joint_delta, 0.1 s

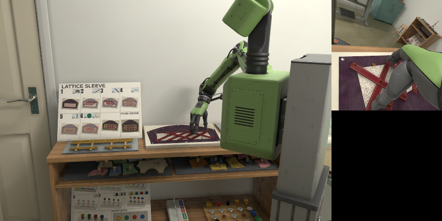R joints -53 125 80 62 53, 426 -394 53, -4 7 -100, 6 100 6, 96, tips 16 -11 123, 23 105 124, 6 103 126, -10 40 66. Torso joints 638. Base. Camera -209 867 548, 53 -80 -27, -83 -55 0

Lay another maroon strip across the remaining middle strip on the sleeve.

R501500499502500500t499499500i500500500m500503500r500500500 B500500500
